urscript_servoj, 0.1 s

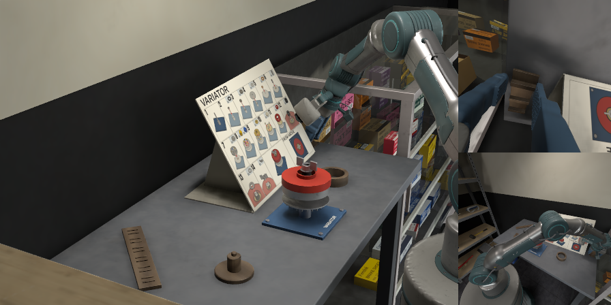R joints 30 53 70 29 45 -65, 724 -302 20, 39 17 -90, -29 95 5, 48. Torso joints 92. Base. Camera -420 1112 719, 67 -64 -38, -70 -72 -1
servoj([0.5235, 0.9174, 1.2154, 0.4995, 0.7931, -1.1292])
rq_move(120)
set_torso([0.092])
set_base([0.000, 0.000, 0.0000])

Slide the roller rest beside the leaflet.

servoj([0.5267, 0.9003, 1.2311, 0.4996, 0.7956, -1.1316])
set_base([0.000, 0.000, 0.0001])
